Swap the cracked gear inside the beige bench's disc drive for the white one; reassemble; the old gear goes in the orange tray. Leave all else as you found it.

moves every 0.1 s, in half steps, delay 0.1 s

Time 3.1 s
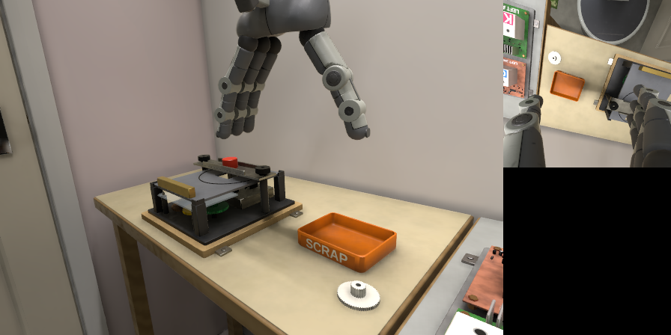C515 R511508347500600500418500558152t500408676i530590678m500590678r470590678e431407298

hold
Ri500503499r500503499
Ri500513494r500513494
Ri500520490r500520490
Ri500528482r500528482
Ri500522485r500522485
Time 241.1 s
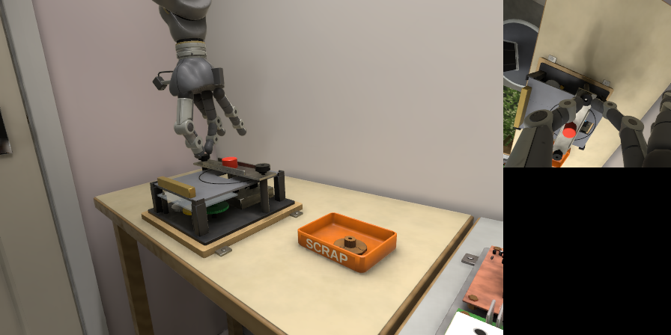C515 R472523403502600499526501597012t500481676i530625657m500517678r470624657e420414329

R497500501497398501500e510500495
R500500500499400502500
R499500497499400502500
R499500497499400502500
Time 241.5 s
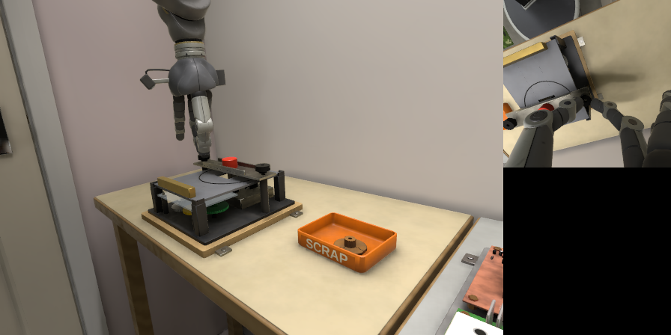C515 R472523403501600499450502586012t500481676i530625657m500517678r470624657e423414327

R497500497497400501500
R496500499497400501500
R499500497497400501500
R501500498499402502500
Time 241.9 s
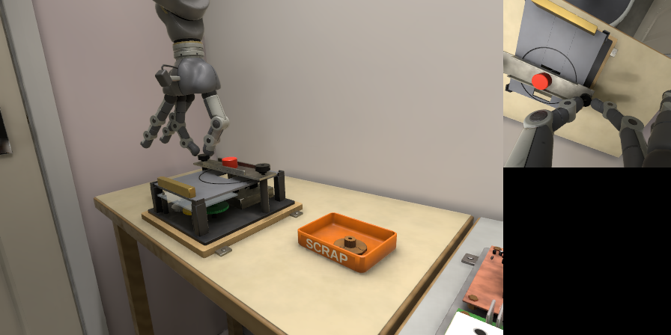C515 R471523402502600498403502526012t500481676i530625657m500517678r470624657e426414324

R501500498499402502500
R501500498499430502500
R501500498499472502500
hold
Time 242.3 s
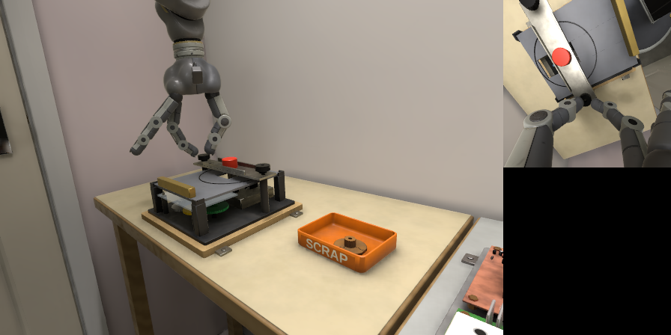C515 R471523402501600499403501476012t500481676i530625657m500517678r470624657e428413323

hold
R500500500500504500500t500506500m500495500
R500500500501508498500
R500500500501526498500e489500507
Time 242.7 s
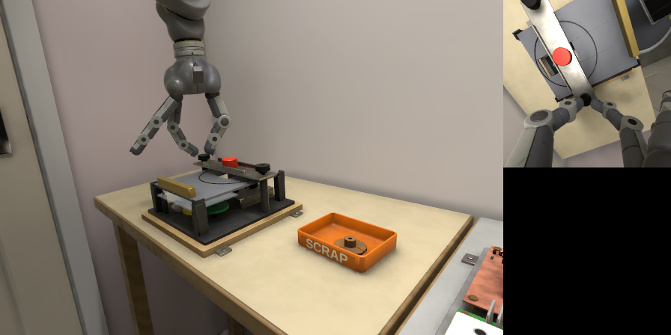C515 R471523402502600499402501478006t500484676i530625657m500514678r470624657e428413323

R499502502500548500500t500506499m500495500
R499502504500572500500t500505500m500495500
R499502502501590498500t500502499m500499499
R499502502501600498500t500504498i500498502m500495497r500498502
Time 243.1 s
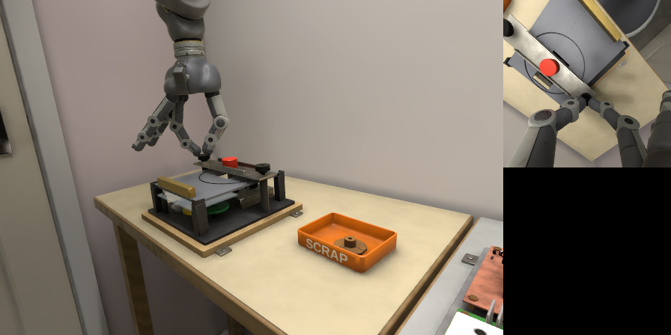C515 R471523402502600498405502530002t500486677i530625657m500512679r470624657e425414325

R501504503501602498500t500506497i500493506m500492496r500493506
R502502501503600499500
R502502501503600499500i500492507r500492506
R502502501501600498500i500492506r500492506
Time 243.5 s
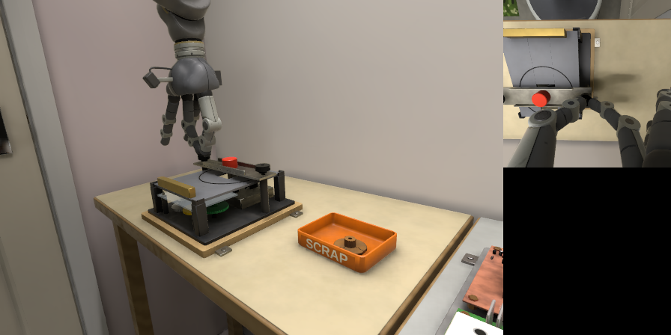C515 R472523403502600498454502589002t500487676i530618663m500512678r470618663e423414327

R502502501501600498500i500492506r500492506
R502502501501600498500i500492505r500492505e481504512
R503502499501600496500i500493505r500492505
R503502499501604496500i500494504r500492505
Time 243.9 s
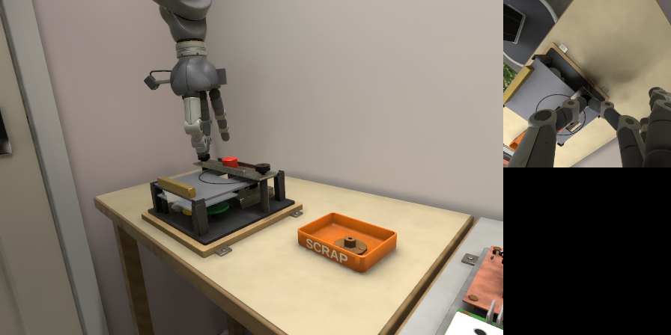C515 R472523403502600498529502596002t500487676i530609669m500512678r470608669e419415330

R503502499503604497500i500494503r500492505
R503502499503604497500i500498501r500493504
R501502496501604498500i500498501r500496502
R501502496501604498500i500496502e475506516
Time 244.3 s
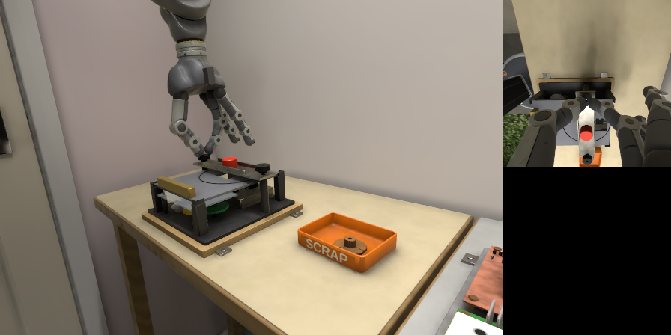C515 R472523403502600498589500545002t500487676i530605672m500513678r470600674e416416332

R501502496501606496500i500496502r500498501
R501502496501606496500
R501502496501604496500i500497501r500498501
R500502496501606496500
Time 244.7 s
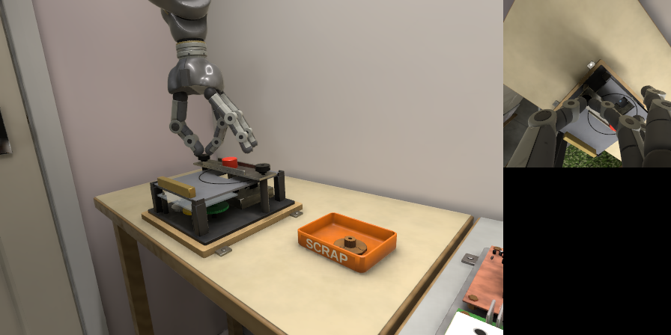C515 R473523402502600498594498466002t500487676i530600674m500513678r470598675e410417335

R500502496501610496500
R500502496501610496500e464516523
R497502497501610496500
R497502497501612498500
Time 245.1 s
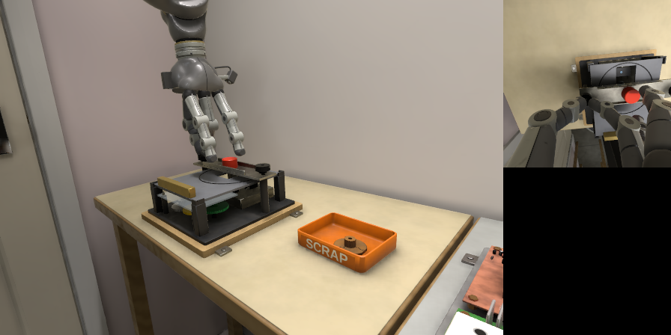C515 R472523402502600498536497407002t500487676i530598675m500512678r470598675e403420339

R497502497501614498500
R496502499501614496500
R496502499501614496500
R497502501501616498500e450550548
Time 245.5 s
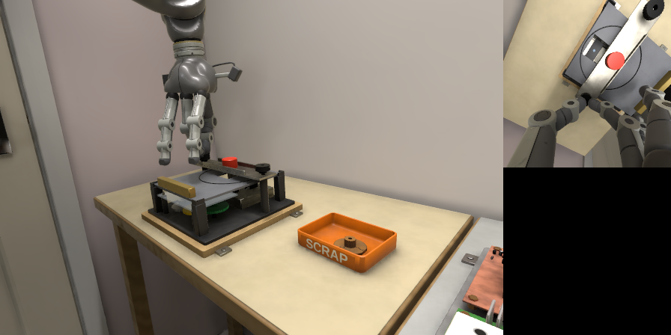C515 R471523402502600498451500413002t500486676i530598675m500511678r470598675e393426346

R497502501501612498500
R497502501501576498500
R500502500
R501502498500504500500
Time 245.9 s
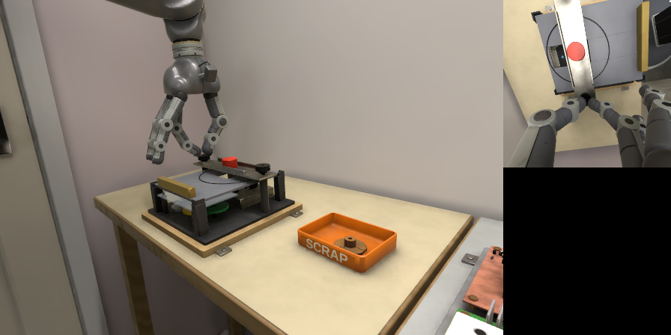C515 R471523402502600498412501453002t500486676i530598675m500511678r470598675e387434353

hold
Ri500499500
R501502498497496501500t500505498i500504498m500495498r500505497
R501502498497492501500t500500499i500515492m500500499r500515491
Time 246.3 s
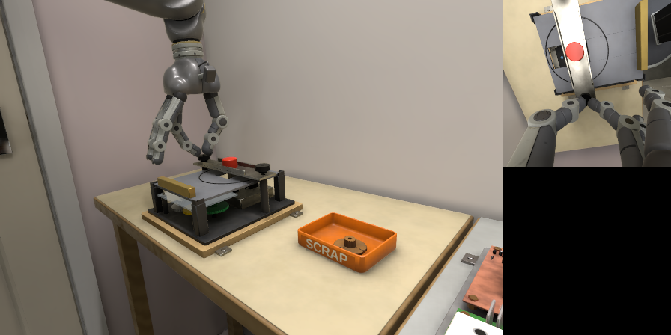C515 R471523402502600498412501452002t500486676i530598674m500511678r470598675e387434353

R501502498500476500500t500496499i500522487m500504500r500521486
R501502498499458502500t500495499i500522485m500505500r500519487
R501502498497430503500t500494500i500512490m500505501r500514490
R503500499497402503500i500507494r500509493
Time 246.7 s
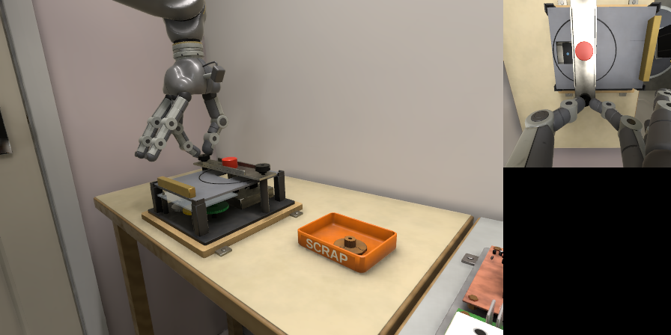C515 R471523401502600497433499426009t500483675i530621660m500516678r470620661e391430350

R503500499499388504500t500495501i500504496m500501500
R503500499499384504500
R502500501499384504500i500503497
R504500501497386501500t500499501i500504496
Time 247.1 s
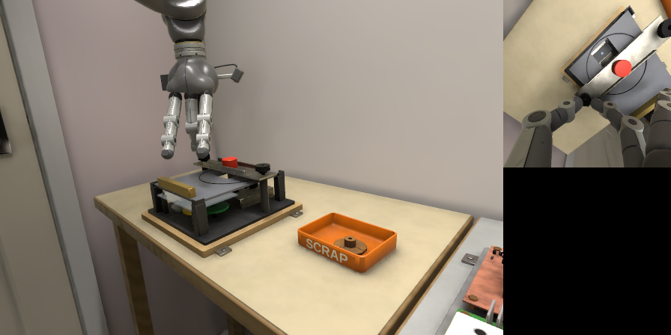C515 R472523401502600497515497401014t500479676i530622660m500516678r470625657e401422341

R504500501497388501500
R502500501499390504500
R502500501499392504500t500501500
R502500501497394503500
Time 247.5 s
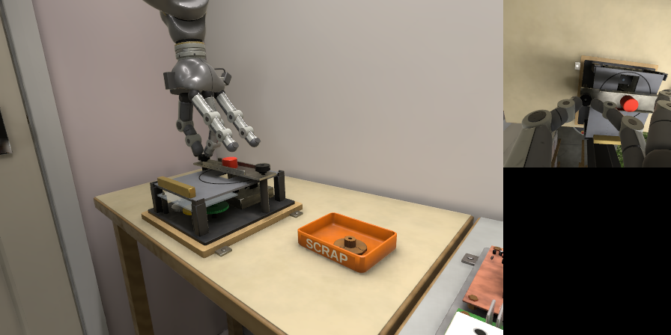C515 R472523402502600498585497447014t500479676i530622659m500517678r470625657e409417336

R501500503497396503500t500502500
R501500503497396503500t500502500
R501498503499396504500t500502500
R499500502499396504500t500502500
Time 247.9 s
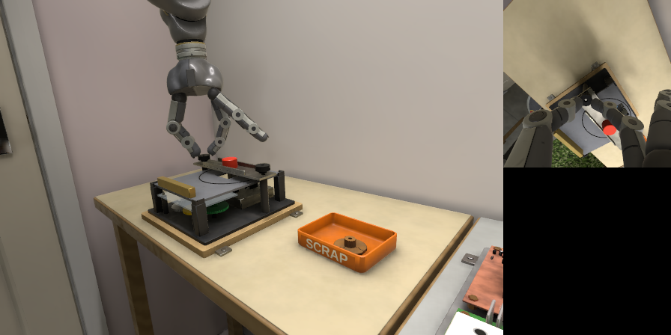C515 R473523402502600497597499525013t500480676i530622659m500517678r470625657e415416332

R499500502497396503500i500504496
R499500502497396501500e511498493
R499500502499396502500
R497500501499398504500
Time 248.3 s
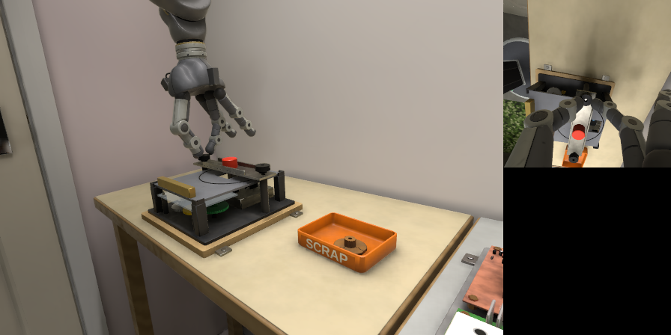C515 R472523403503600498548501588011t500482676i530622659m500517678r470625657e418415330

R498500499497400503500t500500499
R497500501497400503500
R497500501497400503500
R498500499499402502500t500499500
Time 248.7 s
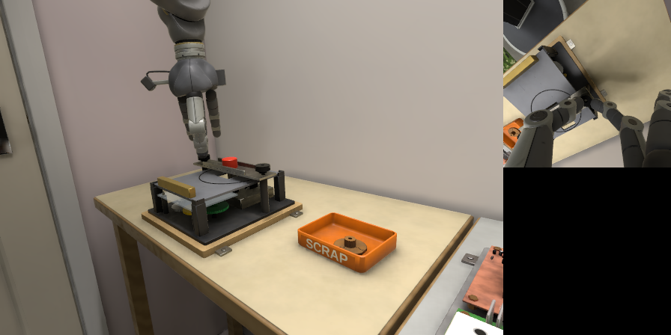C515 R472523403502600497473503596011t500482675i530622659m500517678r470625657e422415328

R499500497499402502500
R497500497497400503500
R499500497497400503500
R499500497497400503500
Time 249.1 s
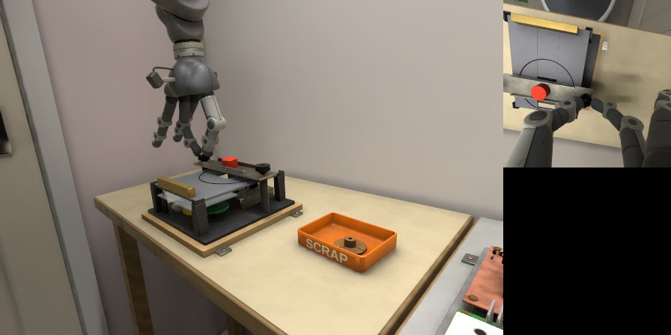C515 R471523403502600497413503550012t500481675i530622659m500517678r470625657e425414326

R499500497497400503500
R499500497499400504500e507498494
R501500498499420502500
R499500497500460500500
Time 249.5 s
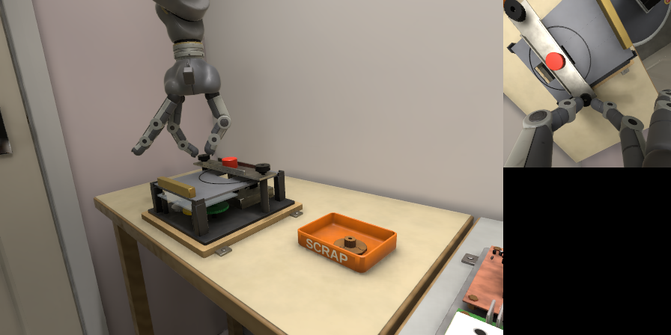C515 R471523402502600498402502480012t500481675i530622659m500517678r470625657e427413324

hold
hold
R502500501500504500500t500502500i500503497m500497500
R502500501500508500500t500504500m500495500
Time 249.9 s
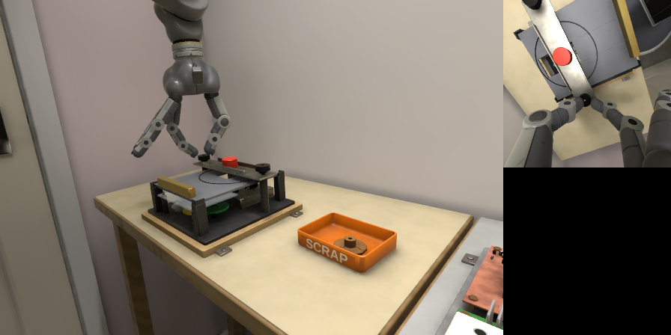C515 R471523402502600498403502477011t500482675i530622659m500516678r470625657e427413324

R500500500500526500500
R499500502501548498500t500504500i500503497m500495500
R499500502501572498500t500504500m500495500
R501502503501590498500t500504500m500495500
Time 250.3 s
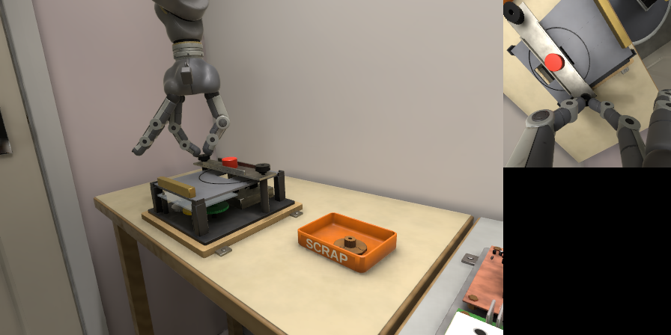C515 R471523402502600497401503512003t500485676i530621660m500511678r470625657e426414325

R501502503503598497500t500501500m500498499
R501502503503600497500t500503498i500502498m500493497r500497502
R503504503501600496500t500504498i500497502m500492496r500493506
R504502501501600496500i500494505r500493506
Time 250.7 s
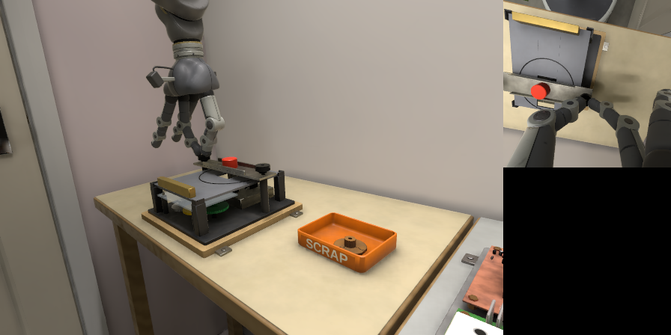C515 R471523403502600497437504578002t500485676i530619662m500511678r470622659e424414327

R504502500503600497500i500494505r500492506
R504502500503600497500i500496503r500492506e481504512
R504502500501600496500i500497502r500492506
R504502500501602496500t500504498i500497502r500492505
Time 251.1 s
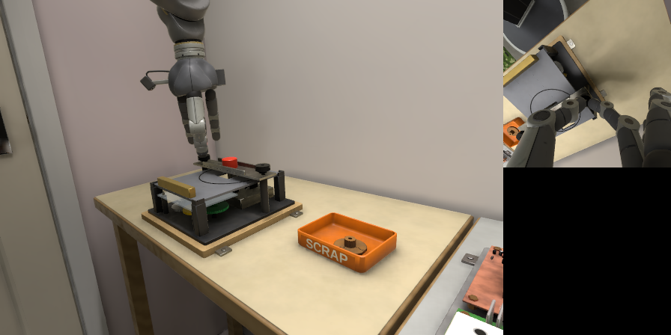C515 R472523403503600497510503599003t500486676i530611668m500512678r470613666e420415329

R505502498503604497500r500492505
R504502495503604497500i500497502r500493504
R504502495501604496500r500492504
R504502495501606496500
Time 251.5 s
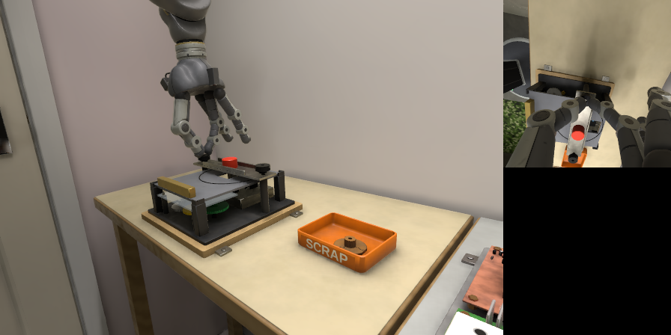C515 R472523403502600497578500562003t500486675i530609670m500512678r470604672e417416332

R502502494501606496500r500494503
R500502494503604497500e472506513
R500502496501604496500
R500502496501604496500
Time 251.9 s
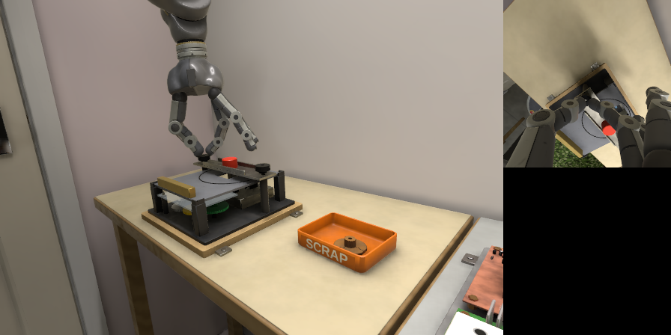C515 R473523402502600497599497485003t500486675i530608670m500512678r470598675e412417335

R500502496501606496500
R498502495502610494500
R497502497502610494500
R497502497503610497500
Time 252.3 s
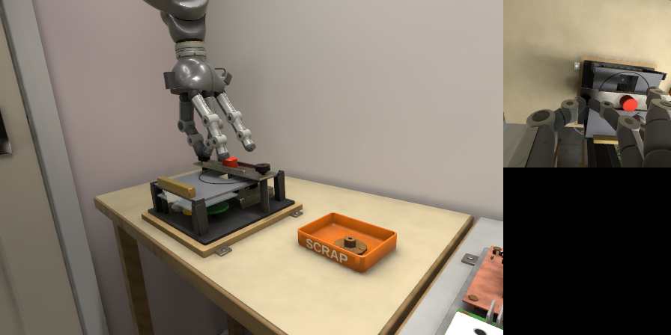C515 R472523402503600497555496417003t500485675i530608670m500512678r470598675e405419338

R496502499503612497500
R496502499501614496500e453530536
R496502500501614496500
R497502501501614496500
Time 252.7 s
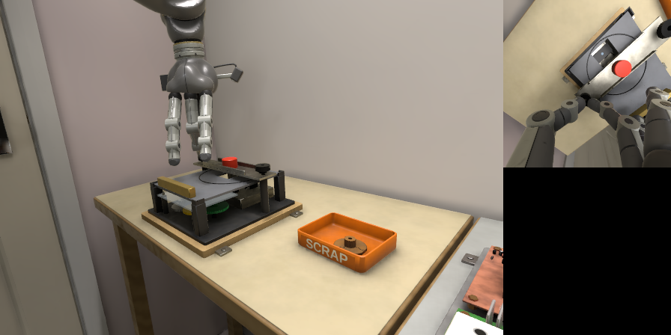C515 R472523401503600497471498404003t500485676i530608670m500511678r470598675e396425345

R497502501503616497500
R497502501502612494500
R499502502501574496500
R502502501501528498500
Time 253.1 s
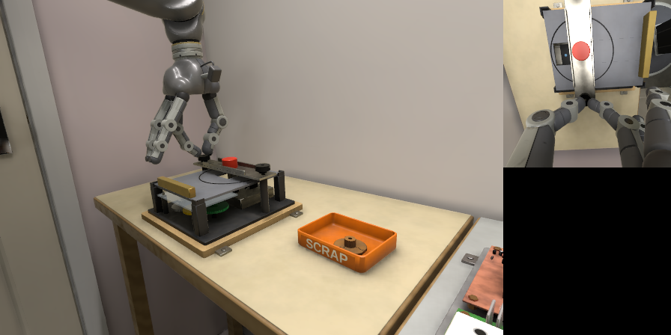C515 R471523402503600496413501451003t500485676i530608670m500511678r470598675e387434353

hold
hold
R500502500500494500500r500501500
R502502501499488502500t500502499i500506496m500497498r500510495
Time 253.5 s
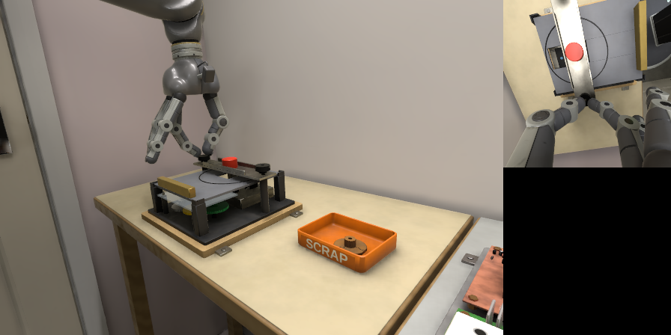C515 R471523402503600497412501452003t500485676i530608670m500511678r470598675e386434353

R503502499499474502500t500498500i500509493m500503500r500519489
R501502498497454501500t500496500i500509493m500505500r500522485
R501500496497422501500i500512490m500505501r500518486
R503500499497396503500t500495501i500514488
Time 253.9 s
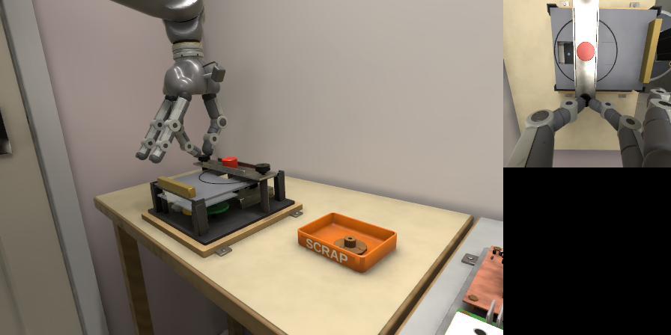C515 R471523401504600496436499423008t500483675i530614666m500515678r470619662e391430349

R503500499496388505500i500512490m500502500r500505496
R502500501496386505500i500505496r500505496
R502500501496384505500t500497501i500503497r500505496
R504500501498386506500i500501499r500502498
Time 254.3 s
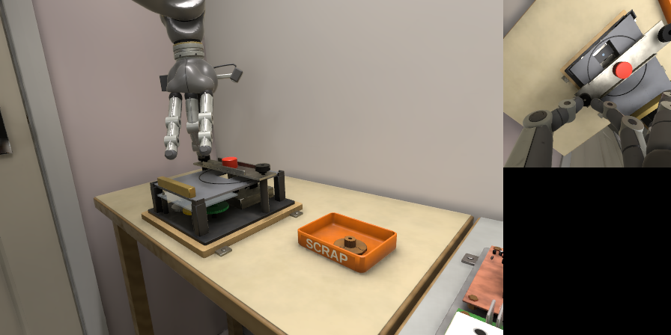C515 R472523401503600496519495402013t500481676i530624657m500517678r470624658e401422341

R504500501498388506500
R502500501497390503500
R501500503497392503500t500500501
R501500503497396503500t500501500
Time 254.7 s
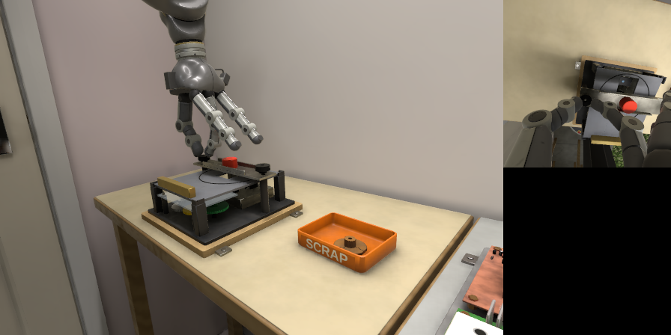C515 R472523402503600496587495451014t500479676i530625656m500517678r470624657e409418336

R504500501497396503500
R502500501496396505500
R499500502496396505500t500502499
R499500504499396504500
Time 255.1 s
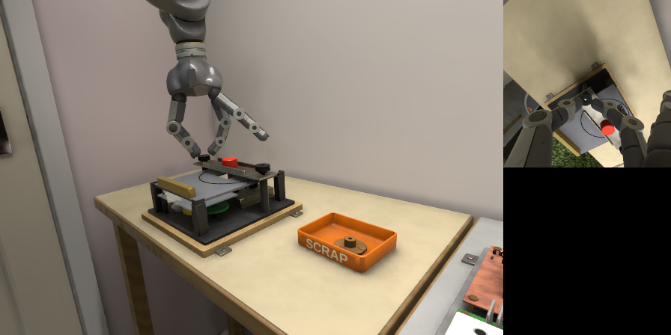C515 R473523402503600496596498529014t500480676i530625656m500517678r470624657e415416333

R497500501499396504500
R499500502497396503500
R499500502497396503500e512498496
R497500501497398503500
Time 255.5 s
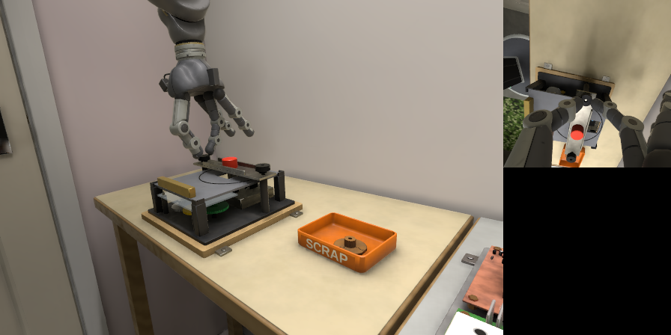C515 R472523403503600497545501589013t500481676i530625656m500517678r470624657e419415330

R496500500496400505500
R498500499496400505500
R498500499497400503500
R498500499497400503500
